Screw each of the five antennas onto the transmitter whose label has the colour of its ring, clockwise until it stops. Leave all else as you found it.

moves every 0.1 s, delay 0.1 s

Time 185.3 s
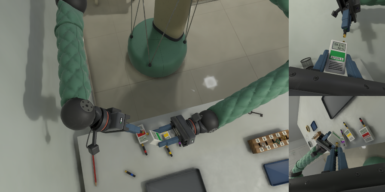C571 R492670278569571491429570503007e426655405 L507685273406486468465544583044e655637354

R504503501
R504502501
R503501501
R503501502
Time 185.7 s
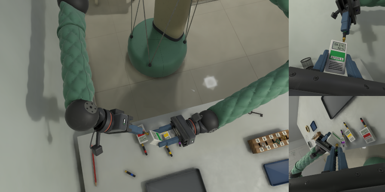C571 R494672277569571491429570504007e427656405 L507685273406486468465544583044e655637354

R503501502
hold
R501499502
hold
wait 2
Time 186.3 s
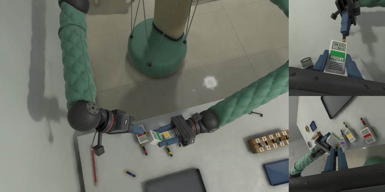C571 R494674277569571491428570504007e428656405 L508685273406487468465544583044e655637354

R501498502515516498500
R501498502530531496500
R501498502536538495500
R501499502536538495500e509492494
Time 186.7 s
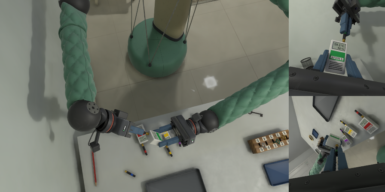C571 R495673277569572491438565543007e428657405 L508685273406486468465544583044e655637354

R500499502537538495500
R500498502537538495500
R501498502536538495500
R501499502536537495500
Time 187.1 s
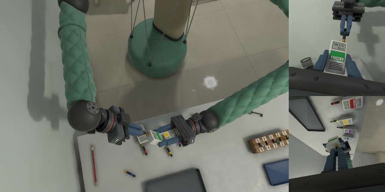C571 R495673277569572491484528595007e428656405 L508685273406486468465544583044e655637354

R501499502536537495500
R501499502536537495500e511492494
R500498502537538495500
R500498502537538495500
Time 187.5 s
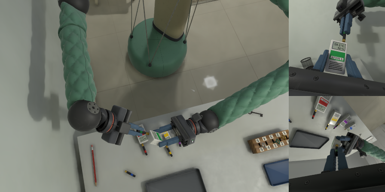C571 R495673277569572491539474588007e428656405 L508685273406487468465544583044e655637354

R501499502536537495500
R501499502537538495500
R501498502537538495500e510492495
R501498502536538495500
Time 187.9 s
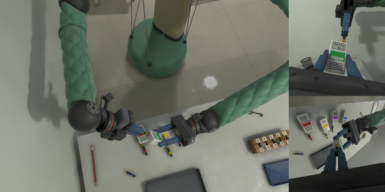C571 R495673277569572491571436529007e428656405 L508685273406487468465544583044e655637354

R500498502536538495500
R500498502536537494500
R501499502536537494500
R501499502537538495500e511493495
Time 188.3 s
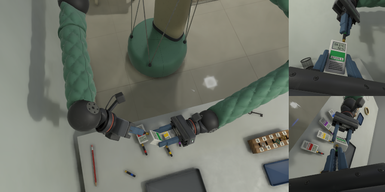C571 R494673277569572491560436453007e428656405 L508685273406487468465544583044e655637354

R501498502537538495500
R501498502536537495500
R501498502536537495500
R501498502536538495500e510494495
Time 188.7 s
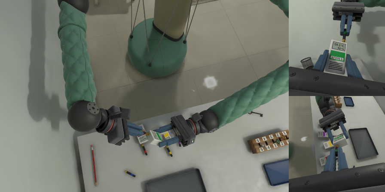C571 R495674277569572491514474404007e428656405 L508685273406487467465544583044e655637354

R501498502537539495500
R501498502537538494500
R501498502536537494500
R501499502533535495500
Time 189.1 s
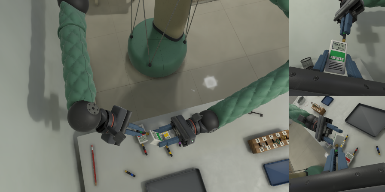C571 R495674277569572491459529413007e428655404 L508685273406487467465544583044e655637354

R501498502521523497500e509493495
hold
R500498502501501500500
hold
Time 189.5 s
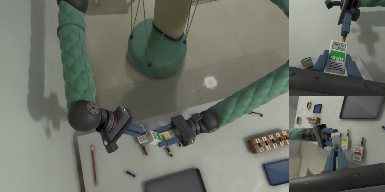C571 R495673277569572491440550438007e427655405 L508685273406486468465544583044e655637354

R501499502500500500510
R501498502500500500509
hold
hold
R500499502497497500500
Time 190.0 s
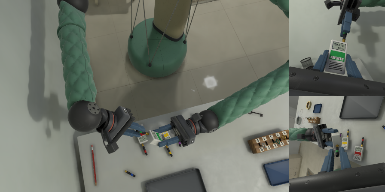C571 R495674277569572491440550438016e427655405 L507685273406486468465544583044e655637354

R500498502484484502500
R500498502470469504500
R499497502464463505500
R500498502463462505500
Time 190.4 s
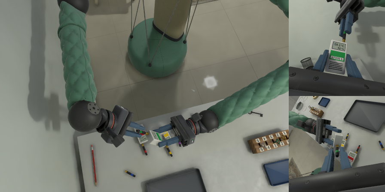C571 R495674277569572491463525411016e428655405 L507685273406486468465544583044e655637354

R500498502462461505500
R500498502462461505500e510494495
R500497502462461505500
R499497502463462505500
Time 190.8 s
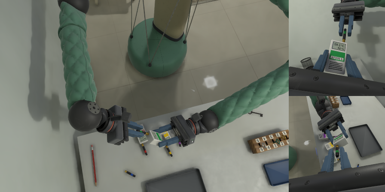C571 R495674277569572491519470406016e428656405 L508685273406486468465544583044e655637354

R499498502463461505500
R500498502464462505500
R501498502463461505500e511492495
R500498502463462505500
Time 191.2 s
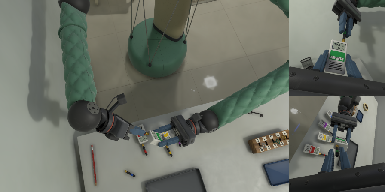C571 R495674277569572491563434460016e428656405 L507685273406486468465544583044e655637354

R499498502462461505500
R500498502462461505500
R500498502462461505500
R500498502463462505500e509492495
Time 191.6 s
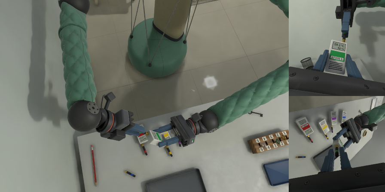C571 R495674277569572491569438539016e428656405 L507685273406486468465544583044e655637354

R500498502462461505500
R499497501463462505500
R500497502462461505500
R501498502462461505500
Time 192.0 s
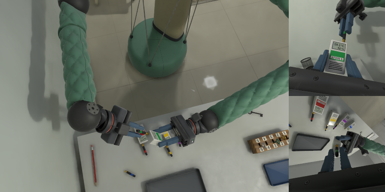C571 R494673277569571491531481593016e428656405 L507685273406486468465544583044e655637354

R500498502463462505500
R500498502463462505500
R500498502462461505500e509492496
R500498502462461505500
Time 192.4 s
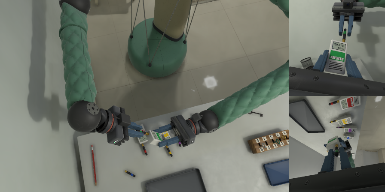C571 R495674277569571491474536590016e429657405 L507685273406486468465544583044e655637354

R499497502462462505500
R500498502462461505500
R500498502462461505500
R501498502465464505500
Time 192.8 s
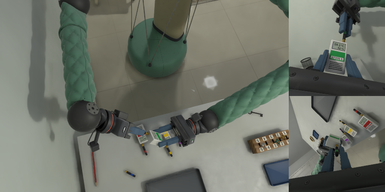C571 R495674277569572491433568530016e428656405 L507685273406486468465544583044e655637354

R500498502478478503500
R500497502492492501500
hold
R500498502500500500484
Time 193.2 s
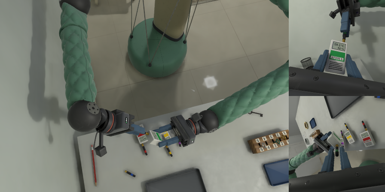C571 R495673277569572491428569492016e429657405 L507685273406486468465544583044e655637354

hold
hold
hold
R500498502502503499500
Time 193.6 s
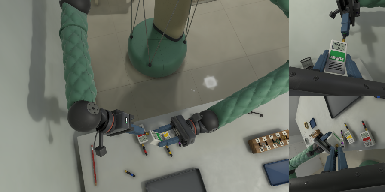C571 R495674277569572491428569492007e429657405 L508685273406486468465544583044e655637354

R500498502515517498500e507492495
R500498502529531496500
R500497502535537495500
R500498502538539495500
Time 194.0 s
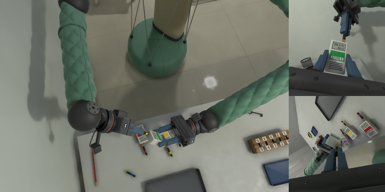C571 R495673277569572491435567535007e428656405 L507685273406486468465544583044e655637354

R500498502537538495500
R500498502537538495500e510493496
R500498502537538495500
R500498502536538495500
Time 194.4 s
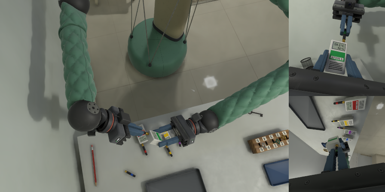C571 R495673277569572491478533592007e428656405 L507685273406486468465544583044e655637354

R500498502537538495500
R500498502537538495500e511492494
R500498502538539495500
R500498502537538495500
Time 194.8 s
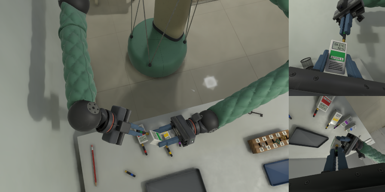C571 R495674277569572491534479592007e428656405 L508685273406486468465544583044e655637354

R500498502537539495500
R500498502538539495500e510492496
R500498502538538494500
R500498502537538495500
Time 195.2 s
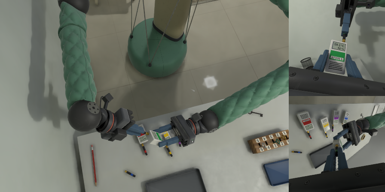C571 R495674277569572491570437535007e428656405 L508685273406486468465544583044e655637354

R500498503537539495500
R500498503537538495500
R500498502538539494500e511492494
R500498502537538494500
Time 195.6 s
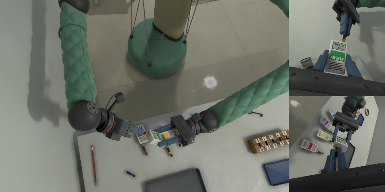C571 R495674277569572491562435456007e428656405 L508685273406486468465544583044e655637354

R500498502537538495500
R500498502538539495500
R500497502537538495500
R500498502536538495500e509493495
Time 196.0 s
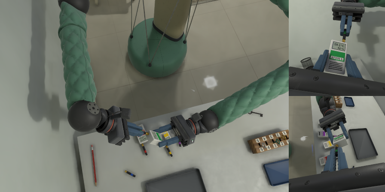C571 R495674277569572491515474405007e428656405 L508685273406487468465544583044e655637354

R501498503536538495500
R500497502537539494500
R500497502537539494500
R500498502535536495500e510493496
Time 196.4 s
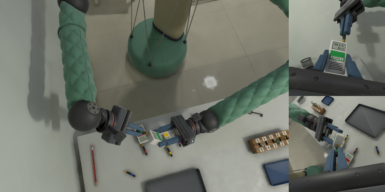C571 R495674277569572491459529413007e427656405 L508685273406486468465544583044e655637354

R500498502521522497500
hold
hold
R500498502500500500500
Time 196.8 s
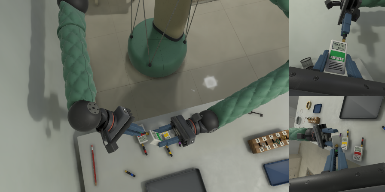C571 R495674277569572491440550437007e427655405 L507685273406486468465544583044e655637354

hold
R500498502500500500510
R500498502500500499509
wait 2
R500497502497497501500
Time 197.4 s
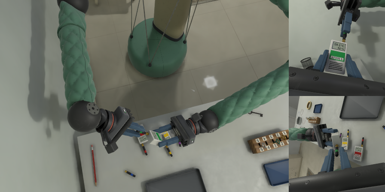C571 R495674277570571491440550438016e427655405 L507685273406486468465544583044e655637354

R500497502484484503500
R500498502470470504500
R500498502464463504500
R500498502463462505500
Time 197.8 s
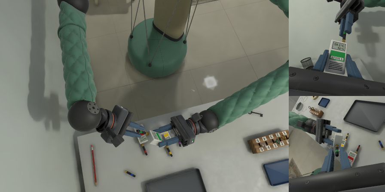C571 R495674277569572491462526411016e427656405 L508685273406486468465544583044e655637354

R500498502462461505500e510493495
R500498502462461505500
R499497502462461505500
R500498502462461505500
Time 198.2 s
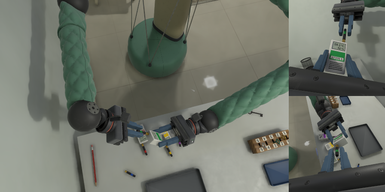C571 R495674277569571491519470406016e427656405 L507685273406486468465544583044e655637354

R500498502463462505500
R500498502463462505500
R501498502463461505500e511491495
R501498502462461506500
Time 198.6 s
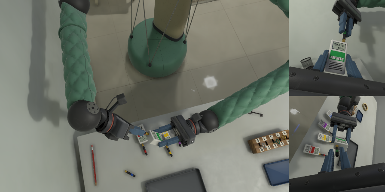C571 R495674277570571491563434460016e428657405 L507685273406486468465544583044e655637354

R499497502462461506500
R499498502462461505500
R500498501463462505500
R501498502462461505500
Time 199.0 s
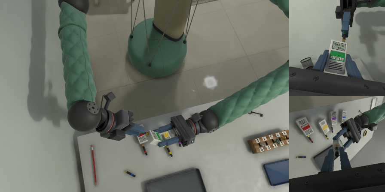C571 R495674277569572491569438538016e428656405 L507685273406486468465544583044e655637354

R501498502462461505500e510493495
R500498502462461505500
R499498502463462505500
R500498502463461505500
